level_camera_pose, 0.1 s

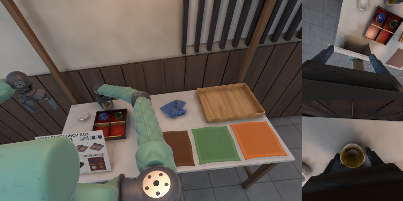R -494 1050 923, 1 100 0, 94 -1 33, 77. L -675 648 582, 0 100 0, 99 0 16, 110. Base. Camera 1878, -8 74 67, 99 10 0
R377763481501600500594499533077 L331662395500600500599500516110 B500500500

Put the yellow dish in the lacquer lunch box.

R376762481500600500594500533073 L331662396500600500599500516110
